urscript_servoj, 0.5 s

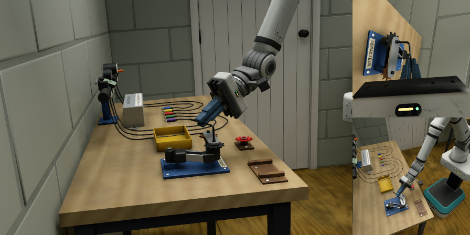R joints 2 37 116 -21 -34 101, 725 22 114, 85 17 -49, 49 9 87, 3. Torso joints 489. Camera 1099 828 352, -35 -91 -25, -93 37 -7
servoj([0.0342, 0.6472, 2.0164, -0.3623, -0.5949, 1.7615])
rq_move(248)
set_torso([0.489])

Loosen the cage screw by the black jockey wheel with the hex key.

servoj([0.0343, 0.6508, 2.0144, -0.3643, -0.5924, 1.7591])
rq_move(255)
